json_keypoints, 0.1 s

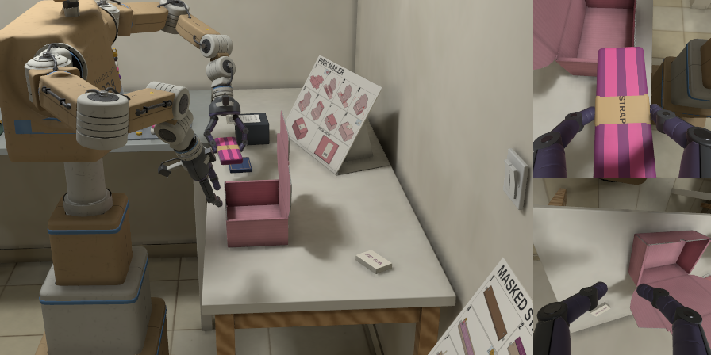R 360 -231 212, 33 38 -86, -11 93 36, 34, tips 0 -26 146, 0 25 147. L 367 232 140, 9 -53 -84, -99 -16 0, 57, tips 0 38 146, 0 -36 146. Base. Camera 468 -1826 960, 0 91 -41, 100 -1 -1
{"right": {"points": [320.1, -275.7, 315.5, 363.2, -255.7, 202.0, 357.2, -205.4, 221.5], "thumb": [0.0, -25.6, 146.2], "index": [0.0, 25.3, 146.5]}, "left": {"points": [356.3, 296.2, 240.9, 328.5, 225.9, 140.0, 404.7, 238.6, 139.8], "thumb": [0.0, 37.7, 145.6], "index": [0.0, -36.0, 146.2]}, "base": [0.0, 0.0, 0.000]}

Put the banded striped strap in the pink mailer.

{"right": {"points": [320.3, -275.7, 315.5, 363.4, -255.8, 202.0, 357.3, -205.2, 221.7], "thumb": [0.0, -25.4, 146.2]}, "left": {"points": [375.7, 244.4, 235.5, 354.3, 175.8, 134.4, 416.0, 184.7, 134.5], "thumb": [0.0, 9.4, 137.8], "index": [0.0, 3.8, 132.2]}, "base": [0.0, -0.2, 0.000]}
